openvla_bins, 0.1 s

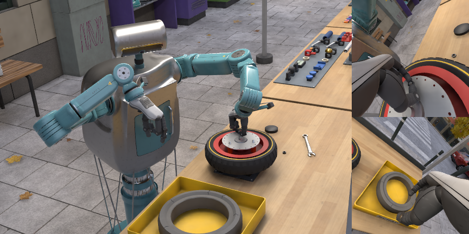R -67 62 1590, 8 90 44, 72 26 -65, 32, tips 16 15 124, 15 79 126, 6 44 74. L 240 68 1881, 7 90 44, 45 36 -82, 3, tips 18 -34 106, 18 -58 108, 7 -45 63. Base. Camera 1020, -8 -90 -44

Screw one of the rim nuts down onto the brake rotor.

128 128 128 128 128 128 83 128 128 128 128 128 128 128 128 128 128 128 127 128 126 128 1 129 128 129 128 127 129 128 128 128 128 128 128
